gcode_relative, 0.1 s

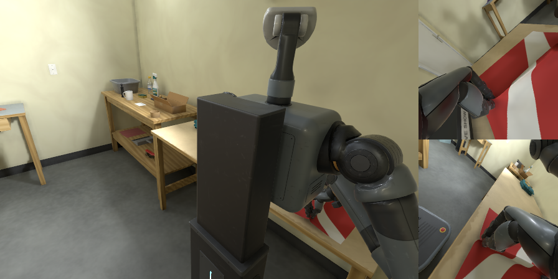R 308 -59 831, 1 1 -100, 5 100 1, 0, tips 15 36 125, 23 47 124, 6 48 125, -13 48 121. L 526 -73 832, 1 0 -100, 5 100 0, 0, tips 16 -33 122, 23 -44 123, 6 -44 123, -13 -48 121. Base. Camera -461 -309 1448, 61 69 -40, 76 -65 2

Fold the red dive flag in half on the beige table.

T1 G91 G1 X-0.5 Y2.2 Z8.4
T2 G91 G1 X0.1 Y2.2 Z8.9
